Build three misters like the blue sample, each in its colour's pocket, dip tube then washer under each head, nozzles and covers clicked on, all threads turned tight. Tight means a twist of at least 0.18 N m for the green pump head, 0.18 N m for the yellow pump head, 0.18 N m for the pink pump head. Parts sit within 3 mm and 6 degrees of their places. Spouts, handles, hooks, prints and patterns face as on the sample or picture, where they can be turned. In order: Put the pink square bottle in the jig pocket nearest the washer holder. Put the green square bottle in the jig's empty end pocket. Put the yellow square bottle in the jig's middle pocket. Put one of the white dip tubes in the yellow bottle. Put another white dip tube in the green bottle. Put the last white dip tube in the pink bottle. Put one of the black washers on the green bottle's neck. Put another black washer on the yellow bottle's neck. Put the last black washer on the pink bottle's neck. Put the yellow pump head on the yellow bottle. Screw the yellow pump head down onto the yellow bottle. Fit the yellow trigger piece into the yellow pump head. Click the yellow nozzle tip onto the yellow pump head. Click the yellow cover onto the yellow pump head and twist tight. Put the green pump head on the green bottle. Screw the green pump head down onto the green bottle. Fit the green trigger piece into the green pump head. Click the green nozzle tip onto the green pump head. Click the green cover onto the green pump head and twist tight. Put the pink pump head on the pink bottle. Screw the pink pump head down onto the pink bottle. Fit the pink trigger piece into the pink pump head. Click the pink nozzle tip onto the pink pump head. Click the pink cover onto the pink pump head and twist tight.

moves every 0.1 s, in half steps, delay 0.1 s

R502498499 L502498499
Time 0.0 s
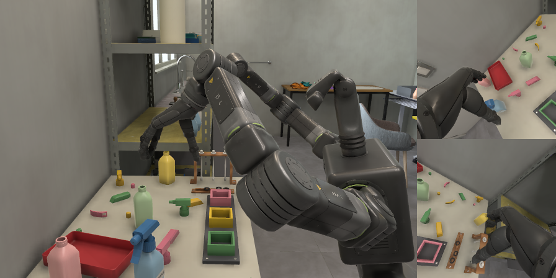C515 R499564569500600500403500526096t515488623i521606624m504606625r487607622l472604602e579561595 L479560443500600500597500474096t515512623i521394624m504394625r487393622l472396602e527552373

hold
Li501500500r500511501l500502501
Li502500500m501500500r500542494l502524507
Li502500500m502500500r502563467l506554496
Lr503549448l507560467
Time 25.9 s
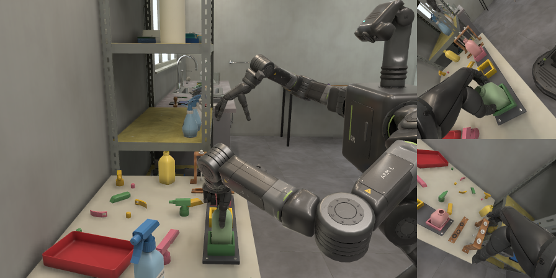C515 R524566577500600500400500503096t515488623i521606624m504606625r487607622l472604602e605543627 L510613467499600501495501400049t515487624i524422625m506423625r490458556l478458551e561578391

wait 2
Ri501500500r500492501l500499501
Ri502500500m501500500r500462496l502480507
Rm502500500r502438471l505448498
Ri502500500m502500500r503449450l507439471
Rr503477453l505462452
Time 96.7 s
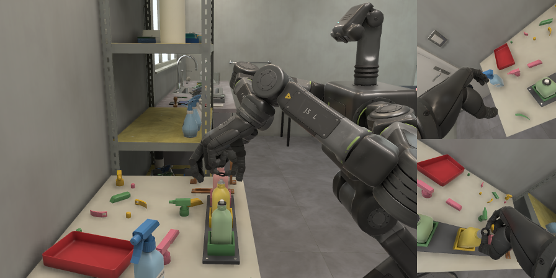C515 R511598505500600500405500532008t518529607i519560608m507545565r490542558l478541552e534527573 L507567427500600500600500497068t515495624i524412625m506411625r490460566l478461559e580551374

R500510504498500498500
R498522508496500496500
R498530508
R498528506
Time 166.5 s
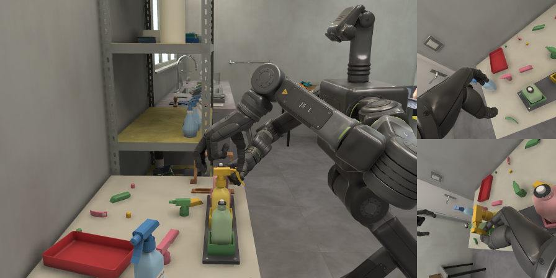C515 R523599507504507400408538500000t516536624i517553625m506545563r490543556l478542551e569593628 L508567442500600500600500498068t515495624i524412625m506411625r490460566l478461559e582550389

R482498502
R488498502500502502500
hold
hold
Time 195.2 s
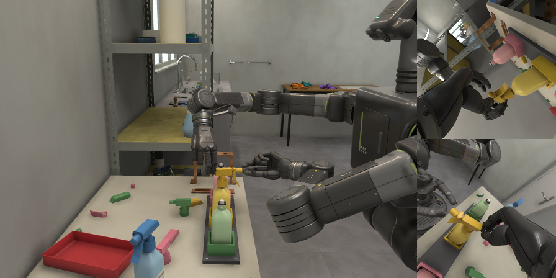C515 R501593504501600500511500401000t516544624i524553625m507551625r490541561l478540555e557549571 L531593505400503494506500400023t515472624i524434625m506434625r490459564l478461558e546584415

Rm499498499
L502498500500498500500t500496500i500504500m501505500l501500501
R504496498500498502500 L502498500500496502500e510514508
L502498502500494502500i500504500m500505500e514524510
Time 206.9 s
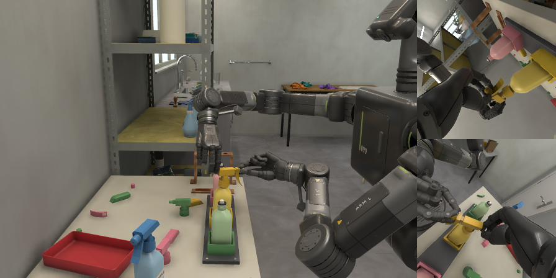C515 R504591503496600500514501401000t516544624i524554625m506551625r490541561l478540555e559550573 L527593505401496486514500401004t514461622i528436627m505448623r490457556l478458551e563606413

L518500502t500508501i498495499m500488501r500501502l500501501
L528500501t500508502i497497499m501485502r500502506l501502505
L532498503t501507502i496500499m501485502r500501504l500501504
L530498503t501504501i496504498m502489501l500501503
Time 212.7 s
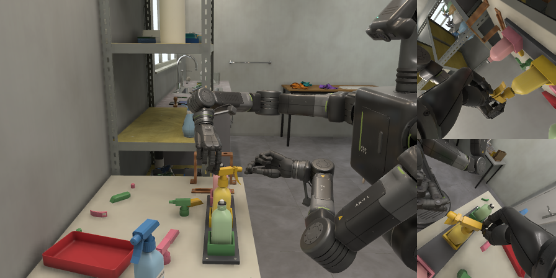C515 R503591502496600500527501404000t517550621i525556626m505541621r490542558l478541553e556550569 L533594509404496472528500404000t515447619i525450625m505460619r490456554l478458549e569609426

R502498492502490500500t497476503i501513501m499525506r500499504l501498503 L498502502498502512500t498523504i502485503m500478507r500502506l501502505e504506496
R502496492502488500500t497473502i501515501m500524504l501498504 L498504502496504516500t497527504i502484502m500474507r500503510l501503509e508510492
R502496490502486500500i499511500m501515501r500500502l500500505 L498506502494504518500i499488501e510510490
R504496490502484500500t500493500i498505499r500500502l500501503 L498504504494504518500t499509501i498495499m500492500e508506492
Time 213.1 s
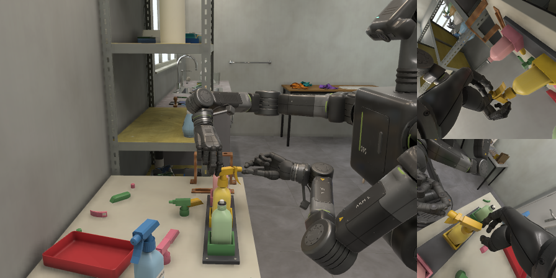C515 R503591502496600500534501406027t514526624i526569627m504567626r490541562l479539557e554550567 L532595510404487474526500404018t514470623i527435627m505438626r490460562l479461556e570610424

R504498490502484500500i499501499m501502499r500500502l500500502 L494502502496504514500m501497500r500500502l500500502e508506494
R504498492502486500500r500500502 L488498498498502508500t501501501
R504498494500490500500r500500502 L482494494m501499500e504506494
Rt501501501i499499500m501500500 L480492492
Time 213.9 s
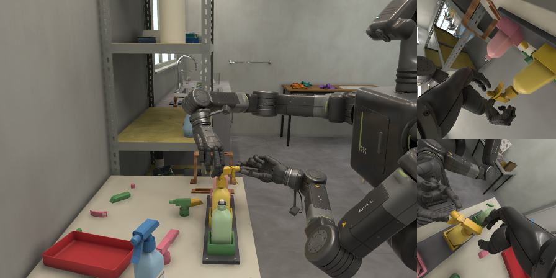C515 R503591500496600500544502410033t515523625i524571626m506571625r490540566l479539560e553550564 L527594510405479476525499403027t514474624i524432625m506433625r490460566l478461559e571611422

hold
hold
R508498504502500498500 L498498496500500498500
R514500510502500494500 L496496496500502496500
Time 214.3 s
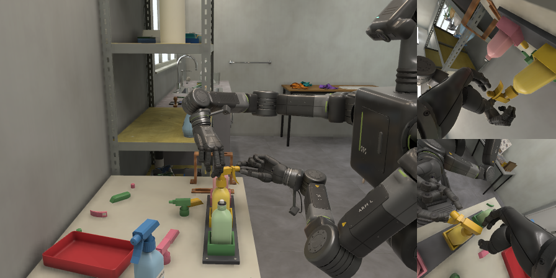C515 R503591500496600500544502410033t515523625i524571626m506571625r490540566l479539560e553550564 L527594510405479476525499403027t515474625i524432625m506433625r490460566l478461559e570611422

R518500512502500494500 L492496496
R522500510 L494496496502502496500
R524498509 L496496496
R524498507
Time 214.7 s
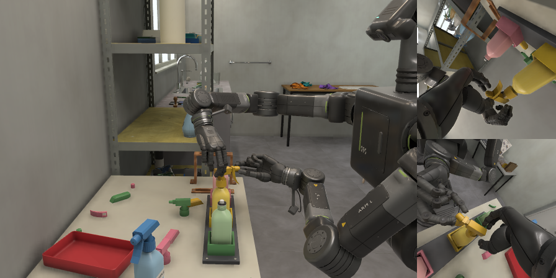C515 R506592502499600501544501410033t515523625i524571626m506571625r490540566l479539560e554550566 L525594510405481477524499403027t515474625i524432625m506433625r490460566l478461559e570611421

hold
R508498500
hold
hold
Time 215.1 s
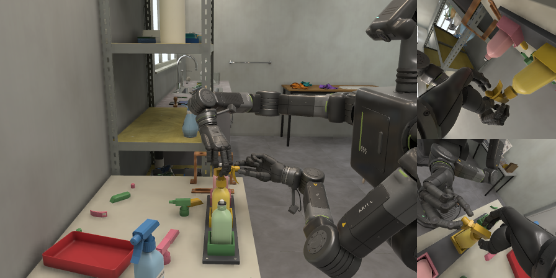C515 R509592503499600501544501410033t515523625i524571626m506571625r490540566l479539560e556550569 L525594509404482477524499403027t515474625i524432625m506433625r490460566l478461559e570611421

hold
Rt500506500i500494500m500495500 L502498498500500498500t500494500i500505500m500504500
R500498498
Rt500506500i500494500m500495500 L502496496t500494500i500505500m500504500
Rt500505500i500494500m500495500 Lt500495500i500505500m500504500
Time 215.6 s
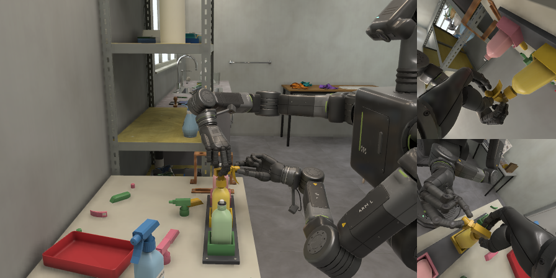C515 R509592504499600501544501410022t515528625i524565626m506566625r490540566l479539560e556551569 L525594509404483477524499403016t515468625i524437625m506436625r490460566l478461559e570611421

Rt500505500i500494500m500495500 Lt500495500i500505500m500504500
Rt500505500i500493500m500495500 Lt500495500i500505500m500505500
Rt500500499i500499500m500494500 Lt500498499i500501500m501500500
Rt501506498i499495498m500498499 Lt501491496i499504498m500503498r500500499l500500499
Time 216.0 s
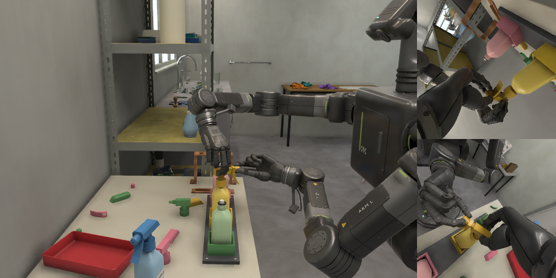C515 R509592503499600501544501410015t515531625i524561627m506561626r490540566l479539560e556551568 L525594509404483477524499403010t515465625i524441626m506439626r490460566l478461559e570611421

Rt501515495i498492497m499495497r500501498l500501498 Lt502483493i498508496m500507496r500500497l501500497
Rt502523493i498489496m499493496r500500497l501500497 Lt502479492i498510496m499510496
Rt502523492i498488496m499491496r500500497l501501497 Lr500500497l501499497
Rt503524491i498486495m500490495r500500497l501501497 Lt502479492i498511497m499510496r500500497
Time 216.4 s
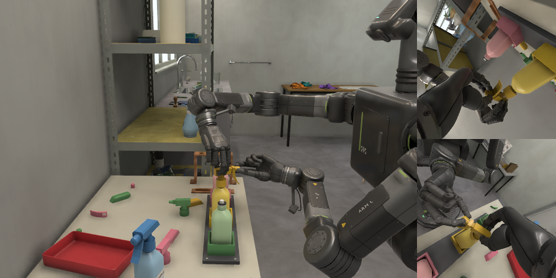C515 R509592504499600501544501410013t515533624i524560626m506560625r490540563l479539557e556551569 L525594509404483477524499403007t515462624i524441625m506440625r490460562l479461556e570611421

Rt503525491m500489495r500500497 Lt503478491i497512496m500511495r500500497l500500498e486488500
Rt503525490r500500497l500500498 Lr500500497l500500498e472476503
Rr500500497l500500498 Ll500500498e464468503
L502498500502496496500r500499498l500499498
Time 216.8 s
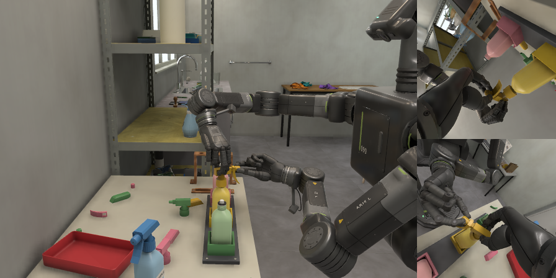C515 R509592503499600501544501410012t515533624i525560626m507560625r490540560l479540554e556550569 L525594509404483477523499403007t515462624i524441625m506440625r491460559l479460554e567609421

Ri497485494r500501498l500501498 L502496502504490492500
L502494504506482488500e513502540
L502494504506476486500t502478491r499499499l500499499
Rr499501498l500501499 L500492504506474486500
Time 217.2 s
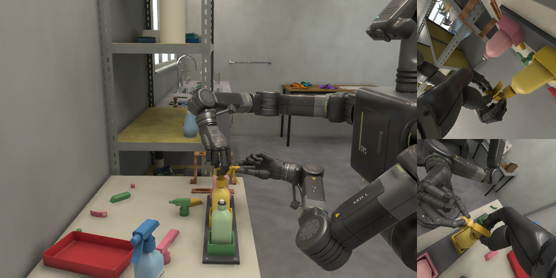C515 R509592503499600501544501410012t515533624i525560626m507560625r490541558l479541552e556550569 L525594510406489469531500405007t515462624i523441625m506440625r491459558l479459552e566607425

L500494504506476486500e515492550
L502494502504486490500r500499499
L502496498502494496500
hold
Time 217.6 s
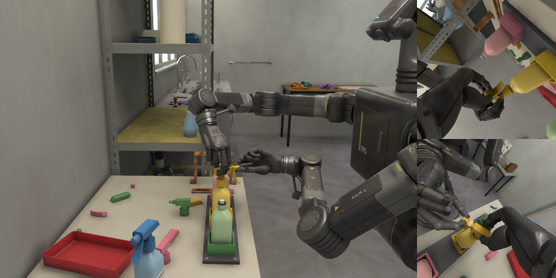C515 R509592504499600501544501410012t515533624i525560626m507560625r490542556l478542551e556550568 L525593510410498456544499410007t515462624i523441625m506440625r490458556l478458551e569605434

hold
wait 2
L500498498
L498498496
L496498494
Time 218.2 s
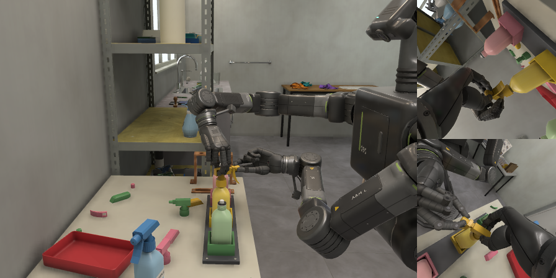C515 R509592503499600501544501410012t515533624i525560626m507560625r490542556l478542551e556550568 L525594510410498456544500410006t515462624i523441625m506440625r490458556l478458551e569606434

L494498494
L494498494
R504496498500500498500 L494498494
L494498492
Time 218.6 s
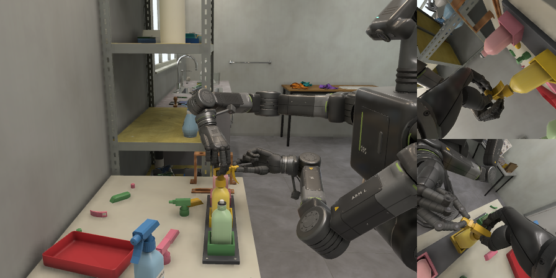C515 R509592503499600501544501410012t514533624i525560626m507560625r490542556l478542551e556550568 L524594510410498457543500410006t515462624i523441625m506440625r490458556l478458551e569605434

hold
R504498500 Lt503479492i498513495m499512494r500499499l500500499
hold
R506498500
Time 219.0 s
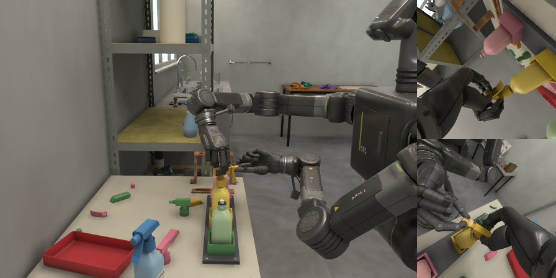C515 R509592503500600501544501410012t514533624i525560626m507560625r490542556l478542551e556551568 L524593510410498457543500410006t514462624i524442625m505440625r490457556l478458551e568605434

hold
hold
Rt505526490m499489494r500501500
L496498492502500498500
R506498500 L494496492504500496500
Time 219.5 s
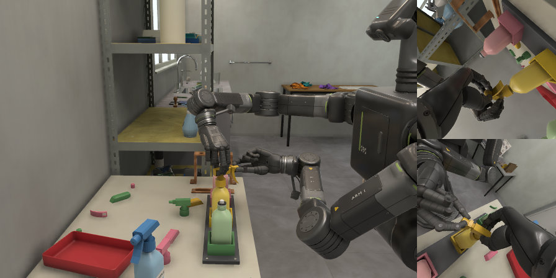C515 R509592503500600501544501410012t514533624i525560626m507560625r490542556l478542551e556551568 L524594510410498457543500410006t514462624i524442625m505440624r490457555l478458550e568605433

R508498500 L494496492504502496500
R510498502 L494496490502502496500
R512498502 L492498490502500496500
R512498504 L492498490502500496500
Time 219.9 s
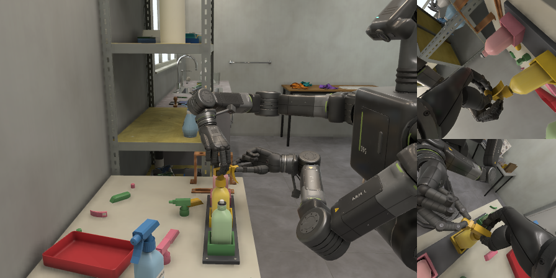C515 R509592503500600500544501410012t513533624i525560626m507561625r490543556l478542551e556551569 L524593510409502459541500409006t515462624i524442625m505440624r490457555l478458550e568606433

R512498504
R512498506t507525490 L492498490500498498500
L490498488500498498500
L490498488
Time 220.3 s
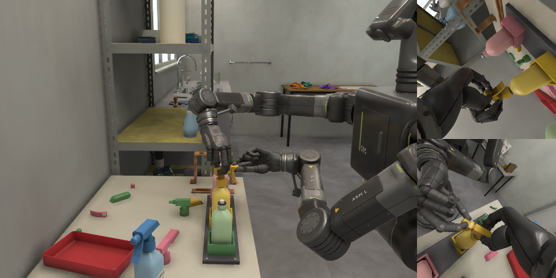C515 R510592504499600500544501410012t513533624i525560626m507561625r490543556l478542551e556551569 L524593510409504460540500409006t515462624i524442625m505440624r490457555l478458550e568606433

hold
Rt508525490m499488495
hold
Le486490496
Le470476495
Le456462495
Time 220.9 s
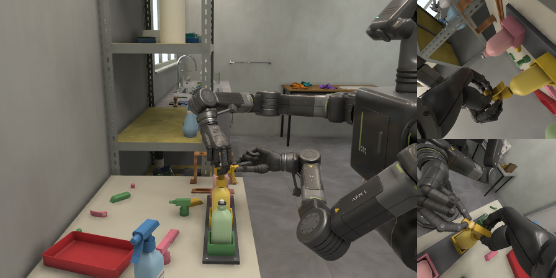C515 R510592504499600500544501410012t513533624i525560626m506561625r490543556l478542551e556551569 L524593510408504460540500408006t515462624i524442625m505440624r490457555l478458550e566604432

Rt509525490 Le454454497
Le454450499
L488498488500494500500
L488498488500490502500t502480491m501510495
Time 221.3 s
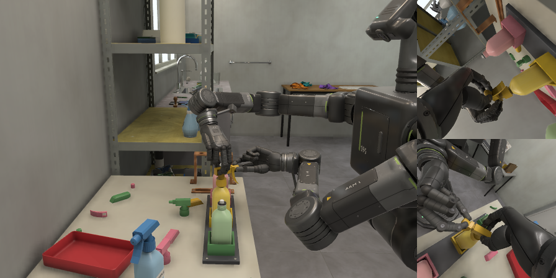C515 R510592504499600500544501410012t513533624i525560626m506561625r490543556l478542551e556551569 L524593510408504460540500408006t515462624i524442625m505440624r490457555l478458550e560597432

L488500490500486502500
L488500490498482502500
L488500490498482502500
L488500488498484502500
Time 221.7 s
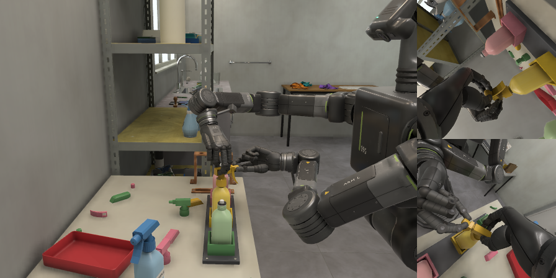C515 R510592504499600500544501410012t513533624i525560626m506561625r490543556l478542551e556551569 L524593510412503453547500412006t515462623i524442625m506440624r490457555l478458550e561596437

Rt510526490i496485494m499487494 L488500488498488502500
hold
hold
L490498486500496500500
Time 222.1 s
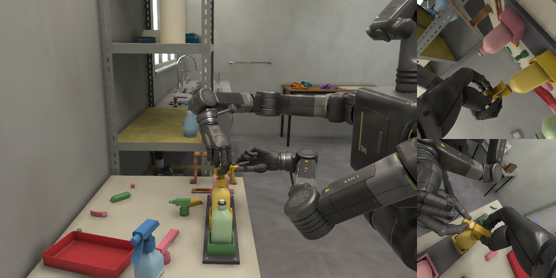C515 R510592504499600500544501410012t513533624i522560626m505561625r490543556l478542551e556551569 L523593510414502449551500414006t515463623i524442625m506440623r490457555l478458550e561596439

hold
R508500500 L490500488
R504500500 L494500490e494492500
R502500498 L496500492i497512495m500510497e490486502
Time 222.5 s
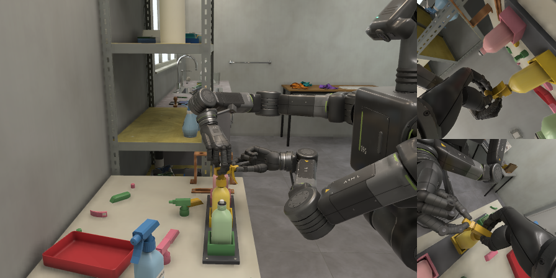C515 R510592504499600500544501410012t513533624i522560626m505561625r490543556l478542551e556551569 L523593510414502449552500414006t515463623i524443625m506440623r490457555l478458550e561595439

R502498498 L496498494e488484504
R502498498 L498498494e490488504
L498498494
hold
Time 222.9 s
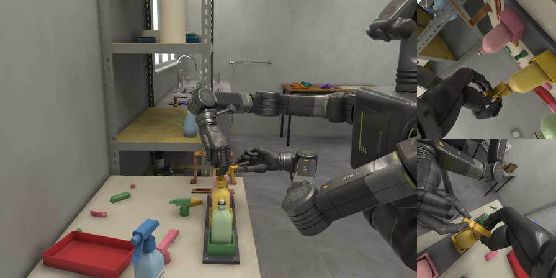C515 R509592504500600501544501410012t515533624i522560626m505560625r490543556l478542551e556551568 L524593510415502448552500415006t514463623i524443625m506440625r490457555l478458550e559593439

hold
Rt505519494i499489497m500492497 Lt502485495i498508497m500507497
Rt502506499i500497499m500498499 Lt500495499i499502499m500502499
Rt500499500i500501500m500501500 Lt500501500i500499500m500499500
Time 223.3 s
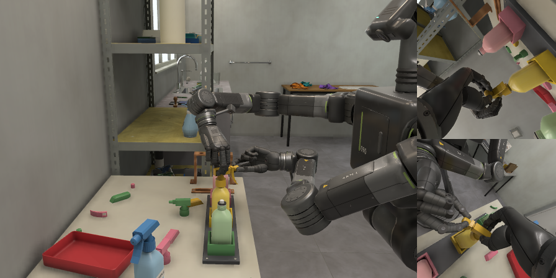C515 R509592504500600501544501410013t515532625i523560626m505560625r490543556l478542551e556551568 L524593510415502448552500415007t514463624i524443625m506440625r490457555l478458550e559593439

Rt500499500m500501500 Lt500501500i500499500m500498500
Rt501499500i499502500m500502500 Lt500501499i500498500m500498500
Rt501498500i500502500m500502500 Lt500502500i500498500m500497500
Rt501494500i500506500m500506500r500499502l500499501 Lt501506500i500494500m500494500r500501502l500501501
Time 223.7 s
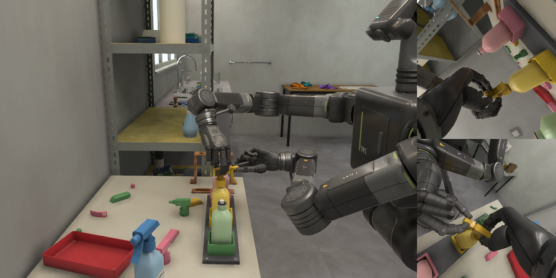C515 R509592504500600501544501410018t515530625i522563626m505562625r490543556l478542551e556551569 L523593510415502447553500415012t514466624i524440625m506438625r490457555l478458550e559593439

Rt500495500l501498503 Lt501506500i500494500m500494500r500501504l500501503
Rt500498500i501503500m501503500r500498506l501497504 Lt501505500m500498500r500502507l501502506
Rm501501500r500499504l501499505 Lm500501501
Lm500501501r500500502l500500502
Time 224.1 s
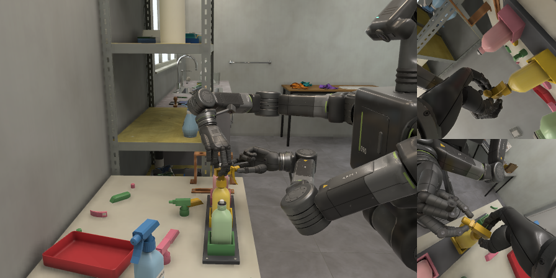C515 R509592504500600501544501410027t515525625i523568626m506567625r490540561l479539555e556551569 L523593509415502447553500415023t515472624i524434625m506433625r490459561l478460555e559593439

Ri500500499r500500502l500500503 Lr500500502l500500502
Rr500500502 Lt500500501l501501502
R498498496r500500502l500500502 L504498500r500501503l501501503
R494498494r500500502 Lr500500502
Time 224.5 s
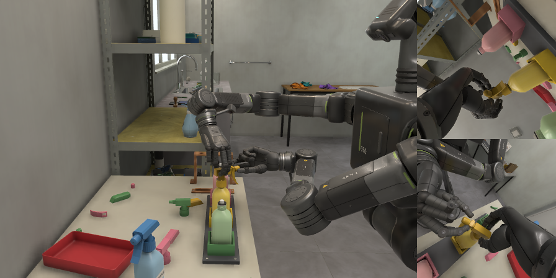C515 R509592504500600501544501410027t515526625i523567625m506568625r490540564l478539559e556551568 L523593509415502447553500415024t515473624i524434625m506433625r490459564l479461558e559593439

R486498488r500500502 Li500500501
R482498486
R486498488
hold
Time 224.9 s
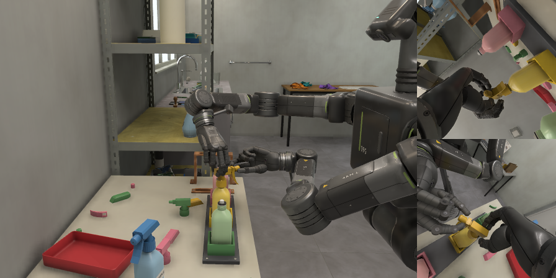C515 R506592502500600501544501410027t515526625i523568625m506568625r490540566l478539560e553551565 L523593510415502447553500415024t515472625i524434626m506433625r490459566l479461559e559593439

hold
hold
hold
hold
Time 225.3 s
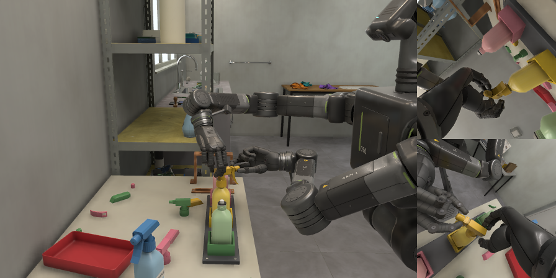C515 R506592502500600501544501410027t515526625i523568625m506568625r490540566l478539560e553551565 L523593510415502447553500415024t515472625i524434626m506433625r490459566l479461559e560593439

R496496496 L506496498500506500500
R490496494 L510496500500512502500e502512484
R486498492500502500500 L516498502498514502500e508520482
R486498492 L522500504500514502500e512522488
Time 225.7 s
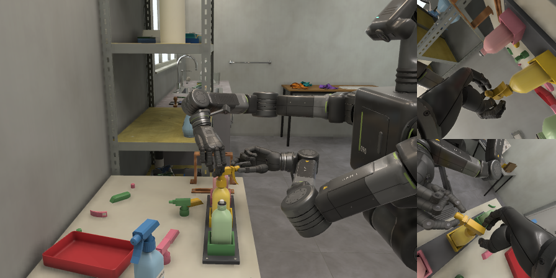C515 R504592501500600501544501410027t515526625i523568625m506568625r490540566l478539560e552551564 L525593510412501453547500412024t515472625i524434626m506433625r490459566l479461559e560595437

R486498494500502500500 L524498505500510502500e514518496
R488498496 L522498506e516516502
R492498496 L516496504500502500500e518514506
L512496504e516514504
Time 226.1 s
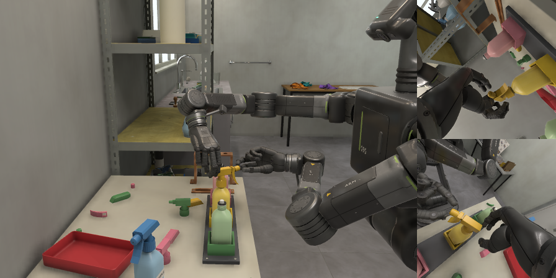C515 R501592501501600501543500410027t515526625i523568625m506568625r490540566l478539560e551550561 L528593512410500457543500410024t515472625i524434626m506433625r490459566l479461559e563599437

hold
hold
hold
Rt500507499i500496500m500495500 Lt500494500i500507500m500505500
hold
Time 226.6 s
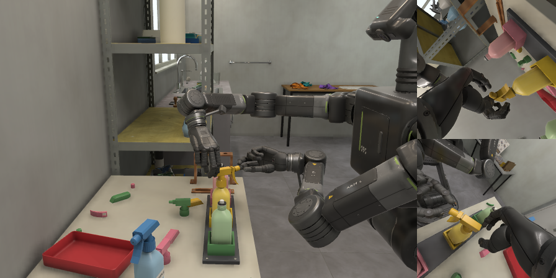C515 R501592500500600501543500410027t515526625i523568625m506568625r490540566l478539560e551550561 L529593512410501457543500410024t515472625i524434626m506433625r490459566l479461559e564600437

Rt500506500i500496500m500495500 Lt500494500i500507500m500506500
Rt500503500i500496500m500495500 Lt500494500i500507500m500506500
Rt500503500i500496500m500495500 Lt500494500i500507500m500506500
Rt500504500i500496500m500495500 Lt500494499i500507499m500506499
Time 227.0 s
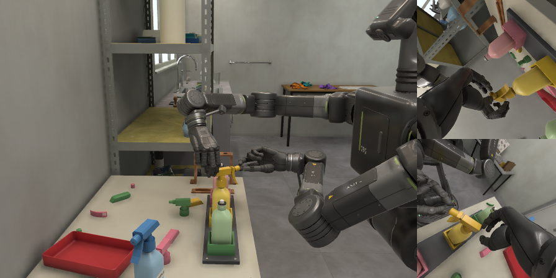C515 R501592500500600501543500410013t515533624i523562625m506560625r490540566l478539560e551550561 L529593512410501457543500410006t515464625i524444626m506442626r490459566l479461559e564600437

Rt500504500i500496500m500495500 Lt500494499m500506499
Rt500504500i500496500m500495500 Lt500498500m500501500
Rt500504500i500496500m500495500 Lt501492497i498505498m500503498r500500499l500499499
Rt500504500i500496500m500496500 Lt502482493i497510496m499508496r500500497l500499498
